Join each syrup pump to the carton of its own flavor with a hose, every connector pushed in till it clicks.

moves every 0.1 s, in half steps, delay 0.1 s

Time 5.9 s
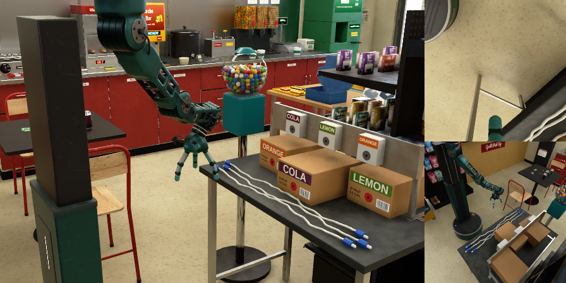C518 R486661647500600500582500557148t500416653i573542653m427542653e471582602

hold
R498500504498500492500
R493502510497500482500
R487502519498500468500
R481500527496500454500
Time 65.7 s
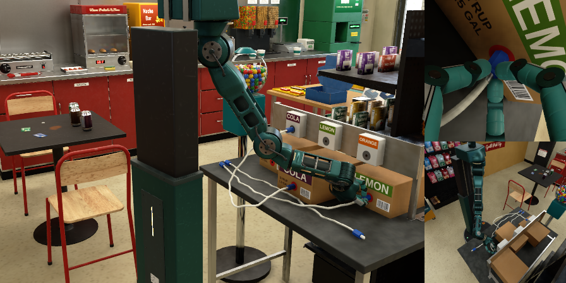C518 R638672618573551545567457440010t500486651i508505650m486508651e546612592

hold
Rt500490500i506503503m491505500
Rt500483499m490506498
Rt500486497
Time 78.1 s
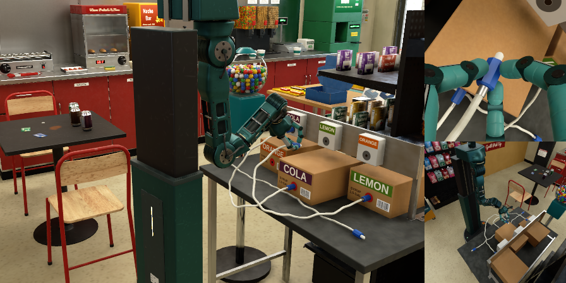C518 R585634659566569529559475423016t500483650i513507648m485509650e508624602

R589502523492492462500
R571502526495494476500
R547502522
R521500515
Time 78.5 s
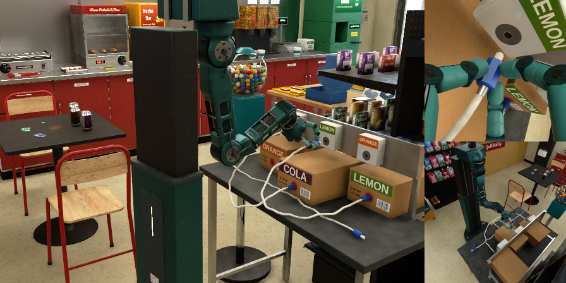C518 R603634663579554529555458428016t500483650i513507648m485509650e513624605

hold
R498500500
hold
hold
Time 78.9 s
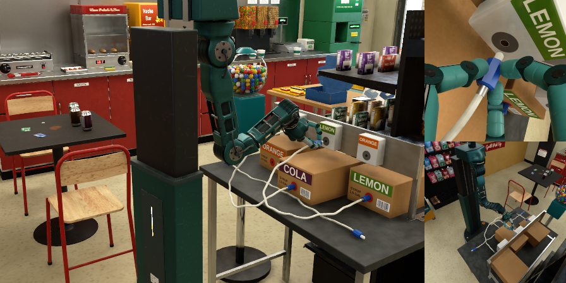C518 R604634665579554529555458428016t500483650i513507648m485509650e516623607

hold
hold
hold
hold
R506500502
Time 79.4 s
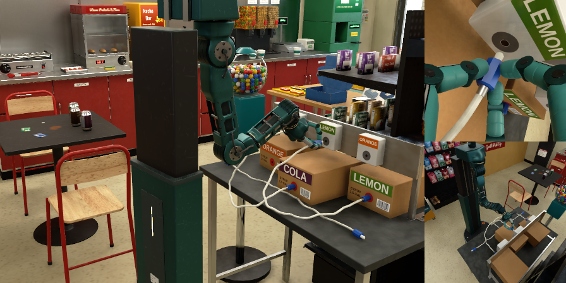C518 R605634665579554529555458428016t500483650i513507648m485509650e516623607

R510500505498498502500
R512498507498496504500
R514498507498496504500
R512500507
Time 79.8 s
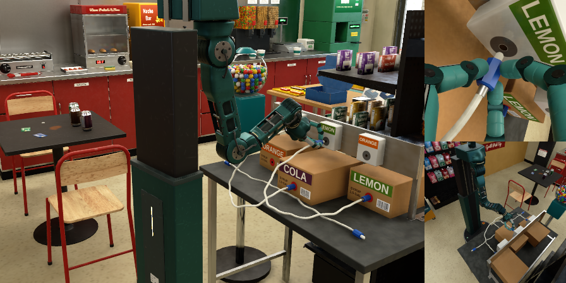C518 R606634666578555530557458430016t500483650i513507648m485509650e518623608

R512500507
R512500507
R516498509
R519498511
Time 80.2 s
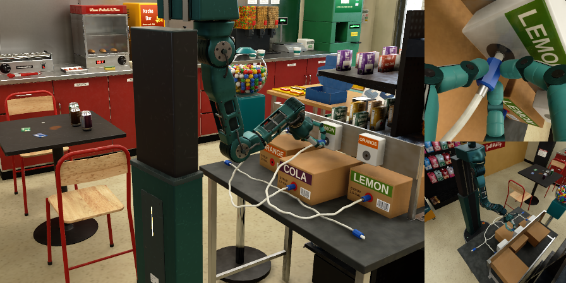C518 R609634667577556530558458430016t500483650i513507648m485509650e521622610

R523496511
R525498513
R529494516
R531496514
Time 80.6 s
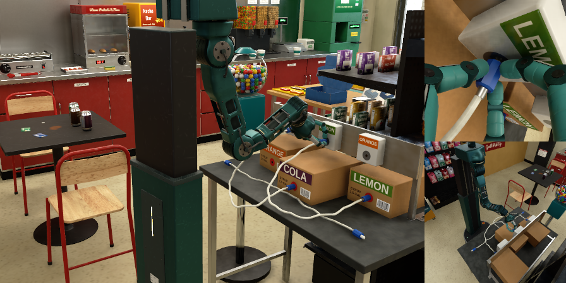C518 R611634669576557530559459430016t500484649i512507648m485509650e524621611

R529498512i499500500
hold
Ri502501502
Ri503502503
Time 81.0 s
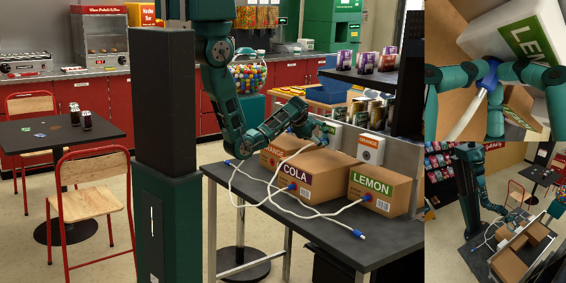C518 R612634669577557531559458430013t500484649i509505647m484509650e526620612

Ri504502504
Ri505503504
R522498507
R512498505
R506500502
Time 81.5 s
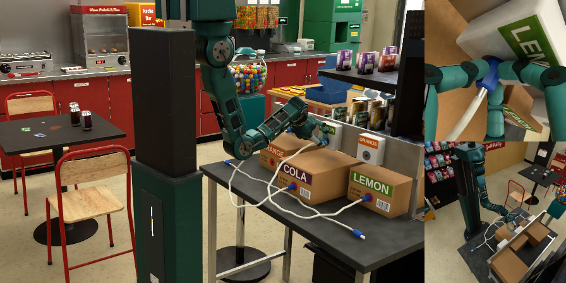C518 R612634669577556531558458430014t500484649i510506648m484509650e525621612

R502500500i501500499
R502498500i500500498
R502498500i500500496
hold
hold
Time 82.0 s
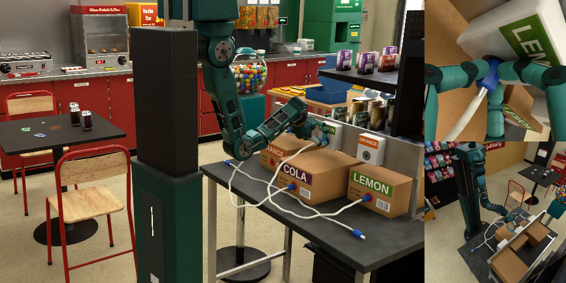C518 R612634669577556531558458430014t500484649i510506646m484509650e524621611

Rt500524485i498499503m532482475
Rt500490500i501501505m498501497
Rt500485500m490505498
Rt500482499i504502505
Rt500489500i505503506m489506498
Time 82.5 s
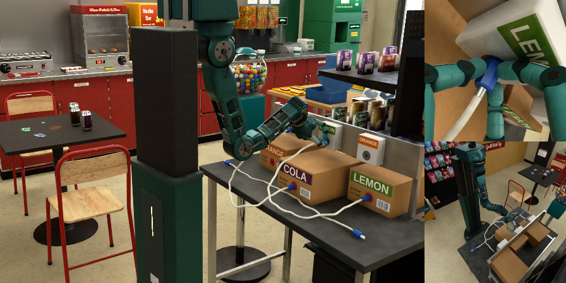C518 R612634669577556530558458430017t500481649i509505648m483510650e524621611

Rt500503500i507504506m495503501
Rt500510501i510506506m500500502
Rt500510501i515509507
Rt500506500i518510506m503498502
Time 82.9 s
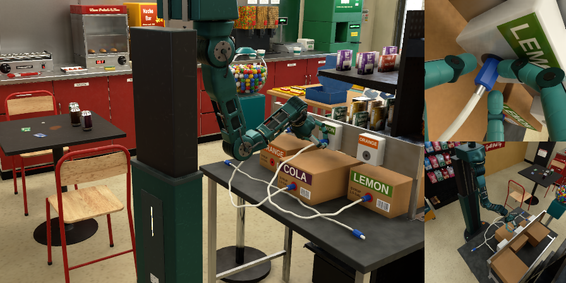C518 R611633669577556530558458430031t500472649i510506652m473515649e524621611

Ri520512505
Ri518510504
Ri516509503
R506496502t500493503i513507500m499501502
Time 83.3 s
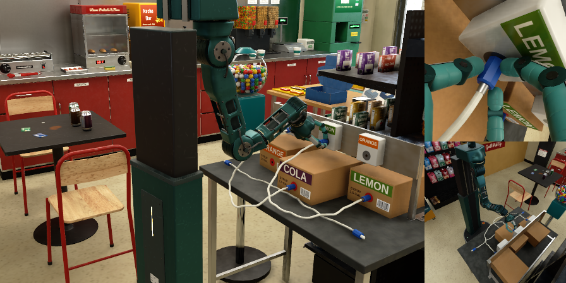C518 R611634669577556530558458430027t500478649i513508652m476514651e524621611

R496484498t500488504i520512500m494503502
R480470491t500489503i522513500
R459456486500496500500i521512500
R436450489500492500500i512507500
